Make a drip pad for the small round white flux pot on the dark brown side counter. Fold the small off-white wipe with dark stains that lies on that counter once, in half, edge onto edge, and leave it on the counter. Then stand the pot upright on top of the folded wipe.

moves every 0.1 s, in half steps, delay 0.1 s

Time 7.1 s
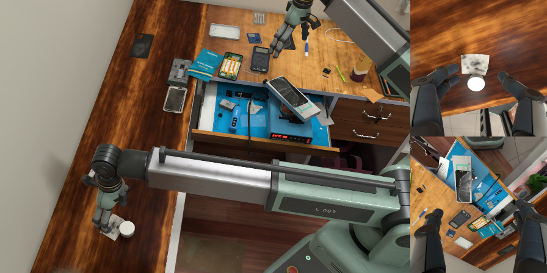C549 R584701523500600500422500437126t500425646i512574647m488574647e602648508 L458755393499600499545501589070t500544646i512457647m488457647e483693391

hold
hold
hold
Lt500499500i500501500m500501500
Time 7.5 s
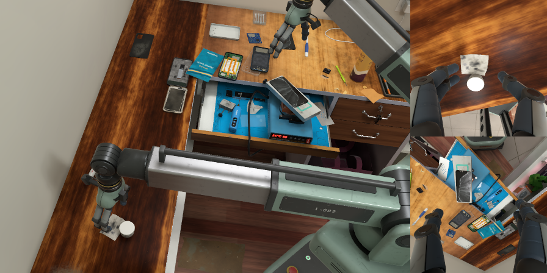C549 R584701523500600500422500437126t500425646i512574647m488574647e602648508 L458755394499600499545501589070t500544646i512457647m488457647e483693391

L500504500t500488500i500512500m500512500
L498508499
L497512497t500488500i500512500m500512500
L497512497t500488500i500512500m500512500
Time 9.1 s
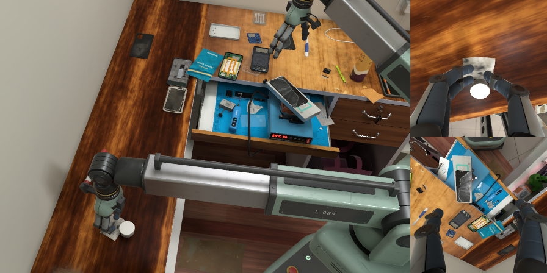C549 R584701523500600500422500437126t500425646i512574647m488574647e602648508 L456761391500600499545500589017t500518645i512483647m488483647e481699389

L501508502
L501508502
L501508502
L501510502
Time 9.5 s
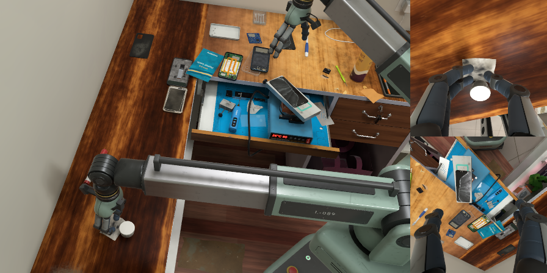C549 R584701523500600500422500437126t500425646i512574647m488574647e602648508 L456763391500600499545500589018t500518645i512483647m488483647e481700389

L501512502
L501512502
L501510502
L501508502
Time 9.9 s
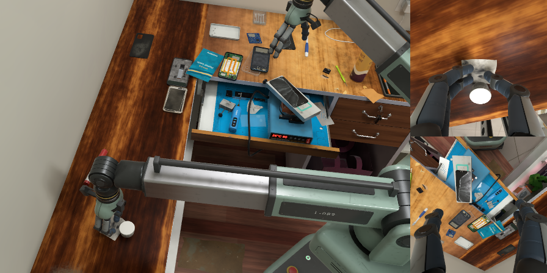C549 R584701523500600500422500437126t500425646i512574647m488574647e602648508 L456765391500600499545500589018t500518645i512483647m488483647e481702389

hold
hold
hold
hold
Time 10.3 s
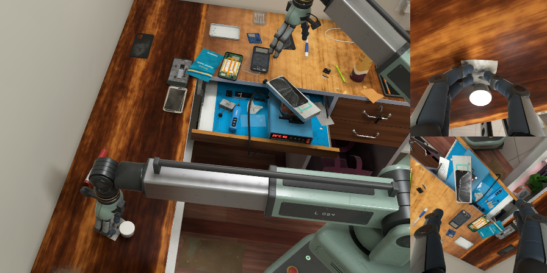C549 R584701523500600500422500437126t500425646i512574647m488574647e602648508 L456766391500600499545500589018t500518645i512483647m488483647e481702389

L499504502
L499506502
L501508502
hold
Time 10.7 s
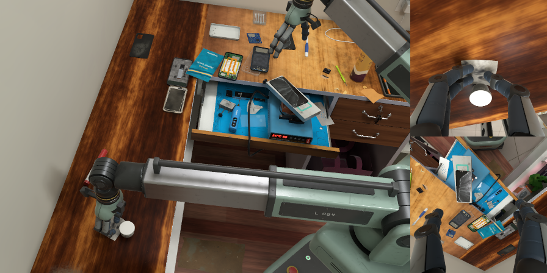C549 R584701523500600500422500437126t500425646i512574647m488574647e602648508 L456766391500600499545500589018t500518645i512483647m488483647e481702389

hold
hold
R499500502
hold
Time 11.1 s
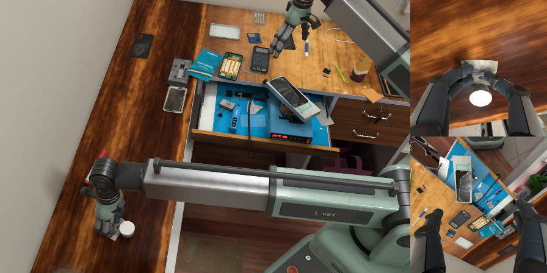C549 R584701523500600500422500437126t500425646i512574647m488574647e602648508 L456766391500600499545501589018t500518645i512483646m488483647e481702389

hold
L500508508i500499500m500499500
L498508515
L497508526
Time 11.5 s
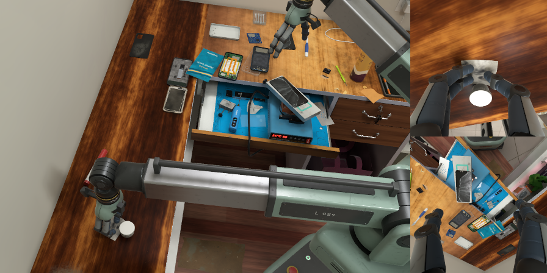C549 R584701523500600500422500437126t500425646i512574647m488574647e601648508 L456766391500600499545501589018t500518645i512483646m488483646e481703390

L495508535498498501500t500501501
L494508537
L495508535i500500501
L496508528t500503502
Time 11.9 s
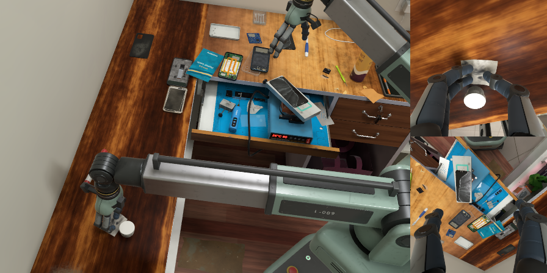C549 R584701523500600500422500437126t500425646i512574647m488574647e601648508 L455766396500600499544501590017t500516645i512482646m488482646e480703394

hold
Lt500504501m500501500
hold
Lt500505501i500501500
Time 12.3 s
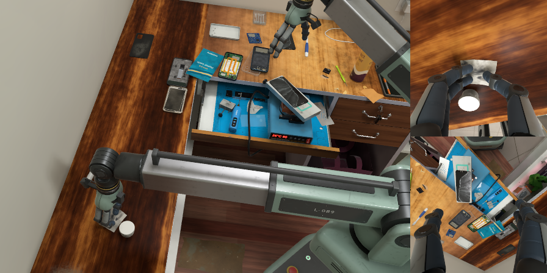C549 R584701523500600500422500437126t500425646i512574647m488574647e601648508 L455766398500600499544502590017t500516645i512482647m488482646e480703396

L502508506
Lt500502501
Lt500496499i500504499m500503499
Lt500491497i500508498m500507498
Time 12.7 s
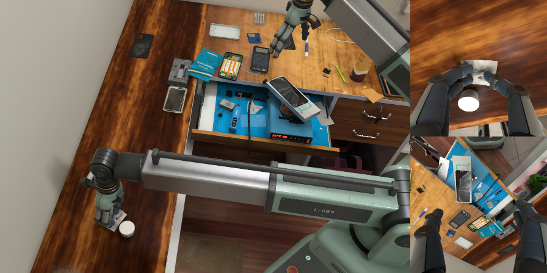C549 R584701523500600500422500437126t500425646i512574647m488574647e602648508 L455766398500600499544501590017t500517645i512483647m488483646e480703396

Lt500488496i500510497m500509497
Lt500490496i500509497m500508497
L501500504t500493497i500506498
L501492504t500498500i500503500m500502500
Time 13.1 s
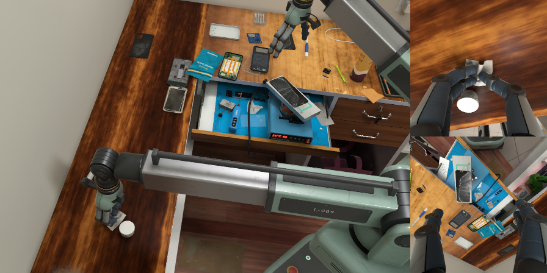C549 R584701523500600500422500437126t500425646i512574647m488574647e602648508 L455767398500600499544501590000t500507642i512491644m488491644e480703396

L501484502t500502501i500500501m500499501
L501478502t500503503i500498502m500498502
L501482502t500503502
Lt500503502i500498501m500498501
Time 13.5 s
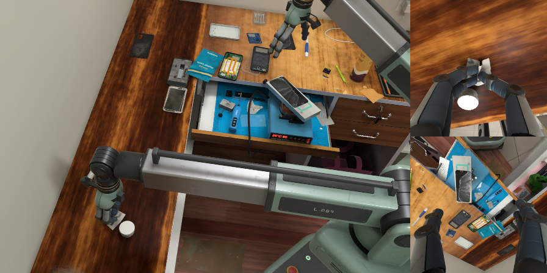C549 R584701523500600500422500437126t500425646i512574647m488574647e602648508 L455764398500600499544501590001t500509643i512491645m488490645e480701396

Lm500499501
L499498502t500506501i500495501m500496501
Lt500505501
hold
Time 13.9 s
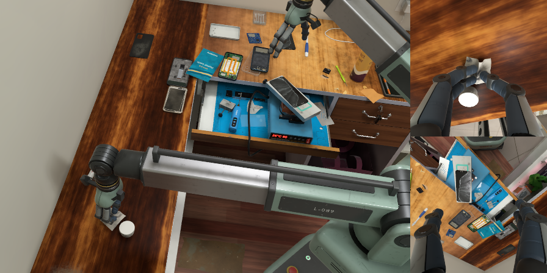C549 R584701523500600500422500437126t500425646i512574647m488574647e602648508 L455763398500600499544501590008t500513645i512488646m488488646e480700396

hold
L501500502500502500500t500503500i500497500m500497500
L501502504500504500500t500515500i500485500m500485500
L501502504500506500500t500517500i500484500m500484500
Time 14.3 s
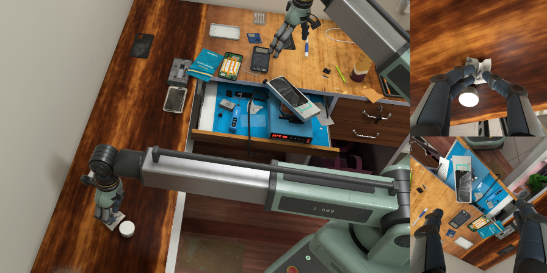C549 R584701523500600500422500437126t500425646i512574647m488574647e602648508 L455763398500600499545501589015t500517645i512484646m488484646e480700396

L499502504502506499500t500513500m500487500
L499502504502506499500
hold
L501502502500504500500
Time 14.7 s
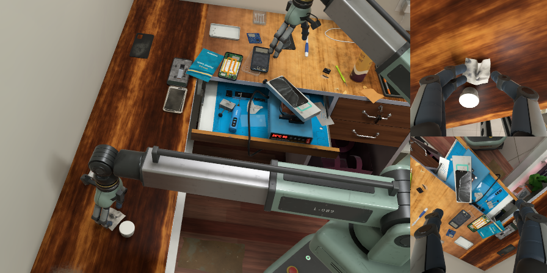C549 R584701523500600500422500437126t500425646i512574647m488574647e602648508 L455764399500600500548500588045t500532645i512470647m488470646e480701396

L501502502
hold
L501502504
L501504504
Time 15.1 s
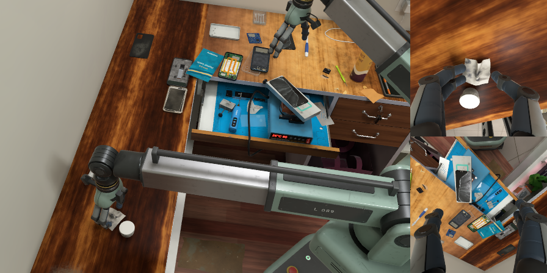C549 R584701523500600500422500437126t500425646i512574647m488574647e602648508 L455764399500600500549500587046t500532645i512469647m488469646e480701396

L501508504
L501510502
L501510502
L499510502
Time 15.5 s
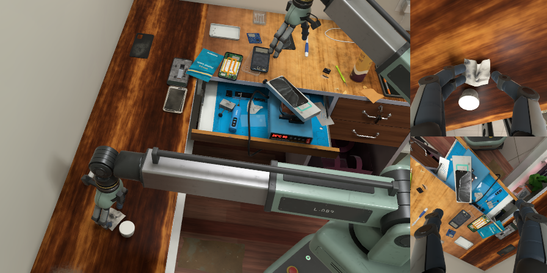C549 R584701523500600500422500437126t500425646i512574647m488574647e602648508 L455765399500600500549500587046t500532645i512469647m488469646e480702396

L499508502
hold
L501504502
hold
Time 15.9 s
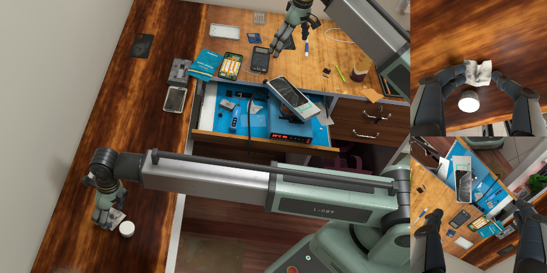C549 R584701523500600500422500437126t500425646i512574647m488574647e602648508 L455766399500600500549500587045t500532645i512470646m488469646e480703396

Li500499500
hold
hold
Li500499501m500499501
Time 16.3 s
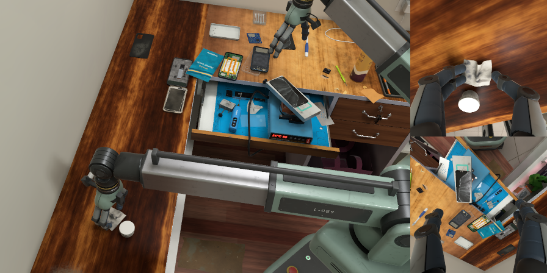C549 R584701523500600500422500437126t500425646i512574647m488574647e602648508 L455766399500600500549500587045t500532645i512470646m488469646e480703396

L501506502
hold
hold
Li500498500
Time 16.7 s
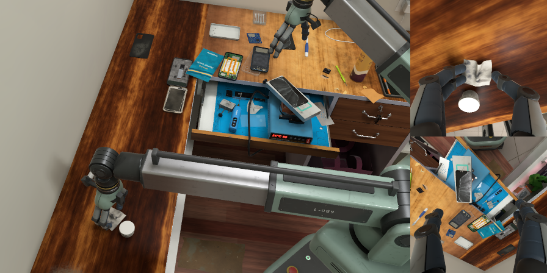C549 R584701523500600500422500437126t500425646i512574647m488574647e602648508 L455766399500600499549501587045t500532645i512470647m488470647e480703396

hold
hold
hold
Li500499501m500498501
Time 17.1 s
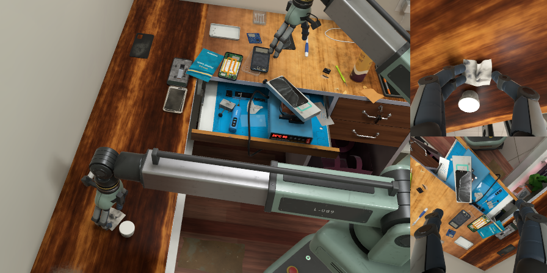C549 R584701523500600500422500437126t500425646i512574647m488574647e602648508 L455766399500600499549501587046t500532645i512469646m488470647e480703396

hold
L501506504t500495500i500505500m500505500
L502508508
L505508511t500495500i500505500m500505500
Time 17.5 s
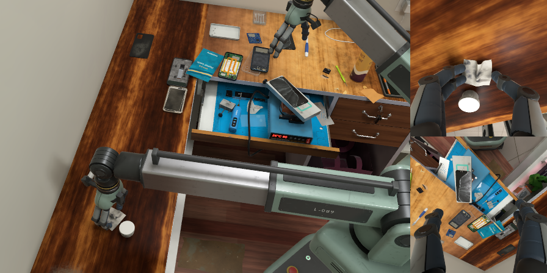C549 R584701523500600500422500437126t500425646i512574647m488574647e602648508 L455766399500600499549501587043t500530645i512469647m488471647e480703396

L506506513t500495500i500505500m500505500
L506506513t500495500i500505500m500505500
L506504513t500496500i500505500m500505500
L506502513t500496500i500505500m500505500
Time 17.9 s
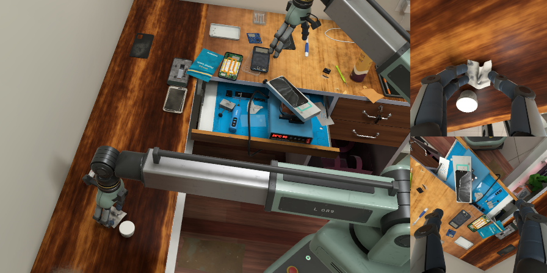C549 R584701523500600500422500437126t500425646i512574647m488574647e602648508 L455766400500600499549501587033t500525645i512473647m488476646e480703397

L506500513t500496500i500505500m500505500
L505498511t500496500i500505500m500505500
L505498509t500496500i500505500m500505500
L504496505t500496500i500505500m500505500
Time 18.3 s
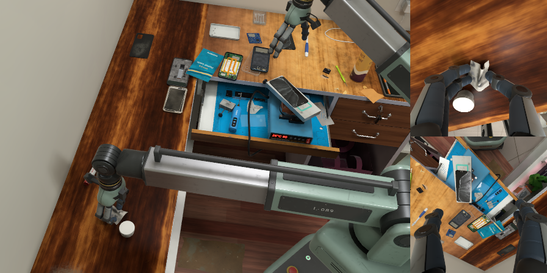C549 R584701523500600500422500437126t500425646i512574647m488574647e602648508 L456766402500600499549500587022t500519645i512479647m488482646e481702398

L504496505t500496500i500505500m500505500
L501496504t500496500i500505500m500505500
Lt500496500i500505500m500505500
Lt500496500i500505500m500505500
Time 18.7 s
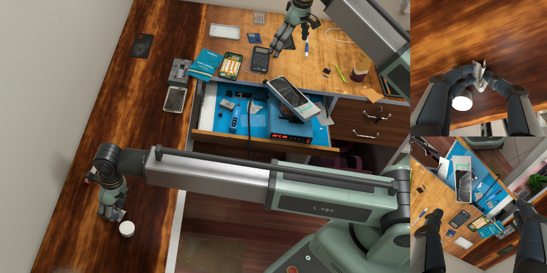C549 R584701523500600500422500437126t500425646i512574647m488574647e602648508 L457765402500600500549500587011t500515645i512485647m488488647e481702398

Lt500496500i500505500m500505500
Lt500496500i500505500m500505500
Lt500496500i500505500m500505500
Lt500496500i500506500m500505500
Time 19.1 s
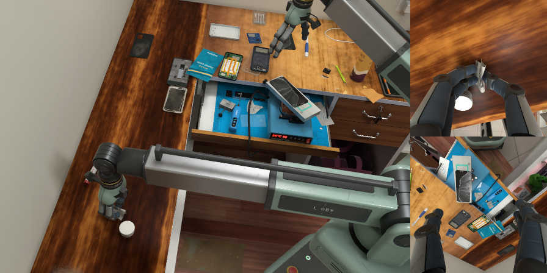C549 R584701523500600500422500437126t500425646i512574647m488574647e602648508 L457765402500600500549500587001t500510645i512490647m488493647e481702398

Lt500496500i500506500m500506500
Lt500495500i500506499
Lt500495500i500506499
Lt500498499i500502499
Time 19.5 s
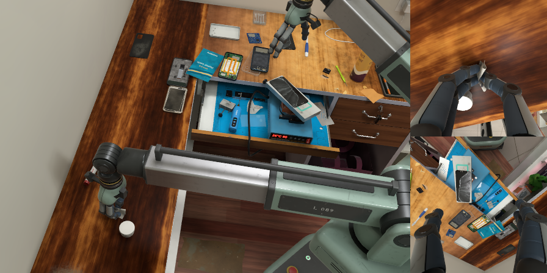C549 R584701523500600500422500437126t500425646i512574647m488574647e602648508 L457765402500600500549500587000t500508646i512495647m488496648e481702398

Lt500494497i500506498m500507497
Lt500492496i500507497m500508496
Lt500497497i500502498m500503497
L501496504500502500500t500505499i500493499m500493499
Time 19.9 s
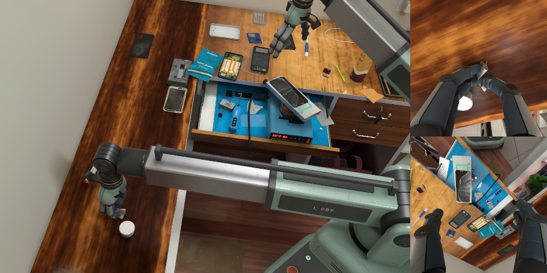C549 R584701523500600500422500437126t500425646i512574647m488574647e602648508 L457765402500600500549500587000t500508646i512496647m488496648e481702398

L501492504t500510499i500488499m500487499
L501486504t500511500i500487500m500486500
L501484504m500491500
L501482504i500496500
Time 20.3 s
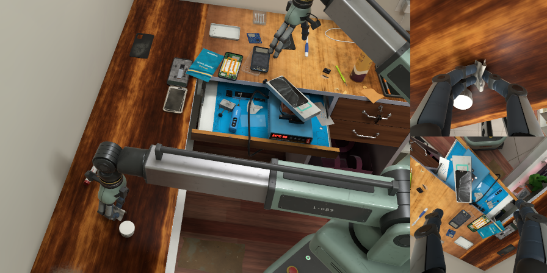C549 R584701523500600500422500437126t500425646i512574647m488574647e602648508 L457764402500600500550500587015t500517645i512485646m488485647e481700398

Lt500501500i500499500
L501492504
hold
hold
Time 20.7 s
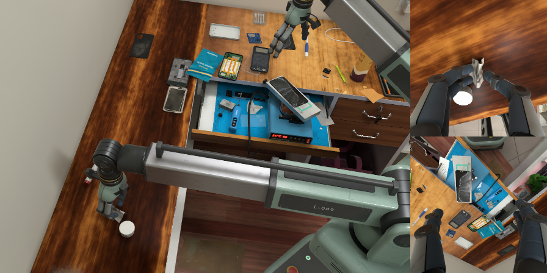C549 R584701523500600500422500437126t500425646i512574647m488574647e602648508 L457762402500600500550500587019t500519645i512483646m488482647e482699399

hold
L501504502t500496500i500504500m500505500
L500506500
L500506500t500496500i500504500m500505500
L498504501t500496500i500505500m500505500
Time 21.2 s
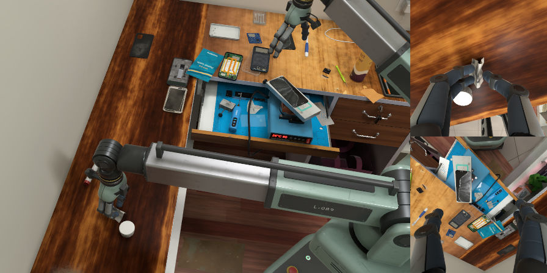C549 R584701523500600500422500437126t500425646i512574647m488574647e602648508 L457762402500600500550500587012t500515645i512486646m488487647e482699399

Lt500496500m500505500
Lt500496500i500505500m500505500
Lt500496500i500505500m500505500
Lt500496500i500505500m500505500
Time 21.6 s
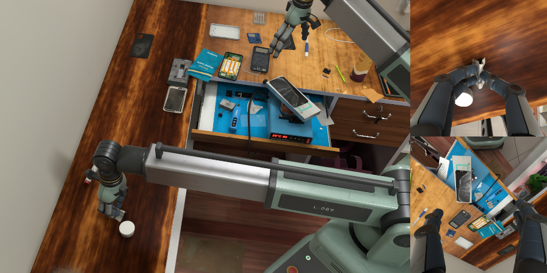C549 R584701523500600500422500437126t500425646i512574647m488574647e602648508 L457763402500600500550500587002t500511645i512491647m488492647e481700398

Lt500496500i500505500m500506500
L501500504499500502500t500496500i500505500m500506500
L502498506486498508500t500495500i500505500
L504496507470498517500t500495500i500505500m500504499
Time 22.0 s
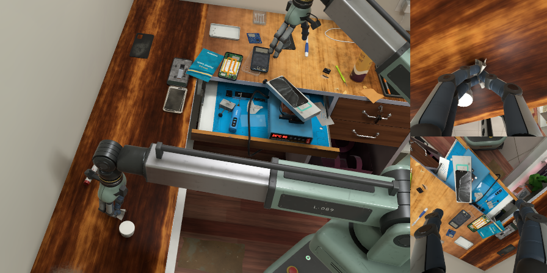C549 R584701523500600500422500437126t500425646i512574647m488574647e602648508 L457763402499600499550501587000t500508646i512495647m488496648e482700399

L505496509455498525500t500498499i500502499
L506498513445500532500t500494497i500506497m500507497
L506500513441500534500t500490495i500509496m500510496
L506502515443500533500t500488495i500510496m500511495
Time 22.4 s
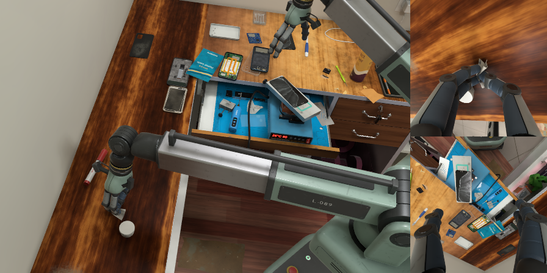C549 R584701523500600500422500437126t500425646i512574647m488574647e602648508 L457762403483594470546534582000t500508646i512496647m488497648e491702414

L507502517454500528500
L507504519466500520500
L510506520480500512500
L512508521
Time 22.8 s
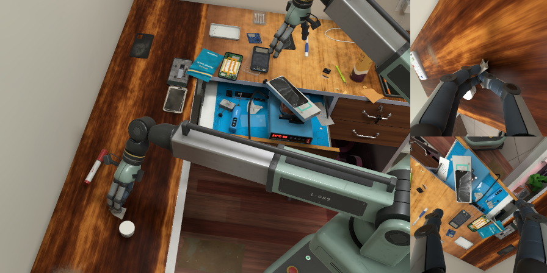C549 R584701523500600500422500437126t500425646i512574647m488574647e602648508 L458762404472583451540556572000t500508646i512496648m488497648e497708424

L513508523
L512510521
L510510520
L509510516
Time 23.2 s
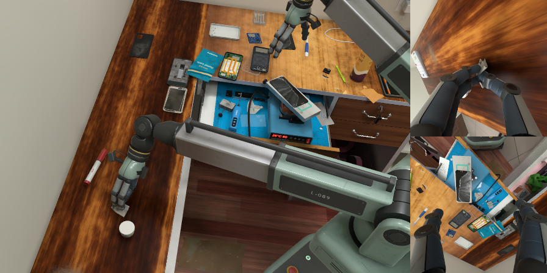C549 R584701523500600500422500437126t500425646i512574647m488574647e602648508 L460764408471581449539558571000t500508646i512496648m488497648e500711429

L505508511
hold
L501502504
hold
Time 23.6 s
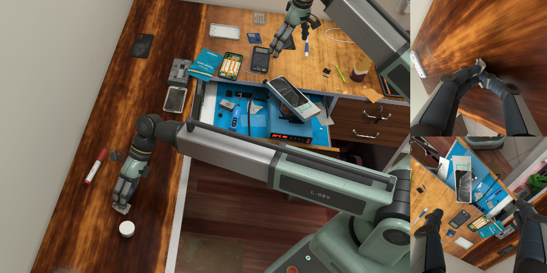C549 R584701523500600500422500437126t500425646i512574647m488574647e602648508 L461765409471581449539558571000t500508646i512496648m488497648e501711430

hold
L502496506525502485500t500491495i500507496m500508496
L504494507549502469500t500499498i500498498m500498498
L505492509564502461500t500509499i500489499m500488499
L506494513562502463500t500512500i500486500m500485499
